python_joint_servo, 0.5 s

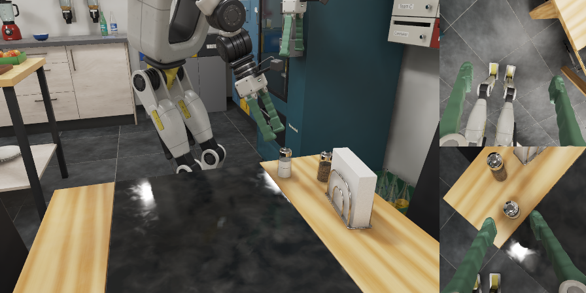R joints -60 136 33 104 -22 -24 136, 588 -379 893, 46 3 -89, 7 -100 0, 56. L joints 116 -7 -97 76 -84 9 172, 511 -52 1060, 0 0 -100, 0 -100 0, 124. Torso joints 527. Camera 921 -1183 1222, -49 78 -40, 85 52 -3
right.servo_j([-1.042, 2.379, 0.582, 1.818, -0.379, -0.421, 2.380])
right.gripper.move(0.056)
left.servo_j([2.031, -0.122, -1.700, 1.319, -1.460, 0.149, 3.010])
left.gripper.move(0.124)
torso.move(0.527)

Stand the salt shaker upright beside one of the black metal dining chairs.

right.servo_j([-1.156, 2.453, 0.565, 1.631, -0.240, -0.316, 2.263])
left.servo_j([2.034, -0.120, -1.698, 1.323, -1.462, 0.149, 3.012])
